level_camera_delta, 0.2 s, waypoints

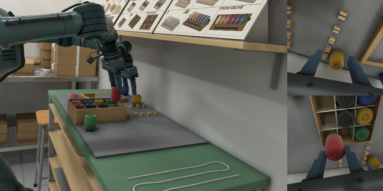R -92 220 1075, 20 97 15, -56 -1 83, 41. L -41 273 1277, 21 97 15, -58 0 81, 58. Base. Camera 369, 2 22 97, 100 -9 0

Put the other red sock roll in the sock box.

R497506528501489499490 L519501527500491501500
